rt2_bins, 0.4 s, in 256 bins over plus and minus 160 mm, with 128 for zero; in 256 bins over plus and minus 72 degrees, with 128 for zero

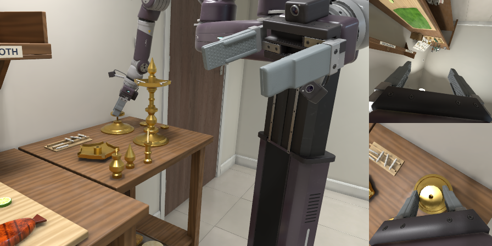R 335 -547 85, 45 -6 -89, -13 -99 0, 60. L 294 427 377, 94 13 -31, -18 98 -12, 94. Base. Camera 447 713 403, -31 -91 -28, -95 30 5

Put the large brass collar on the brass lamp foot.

0 129 128 118 128 128 128 122 128 128 128 128 128 128 0 128 128 128
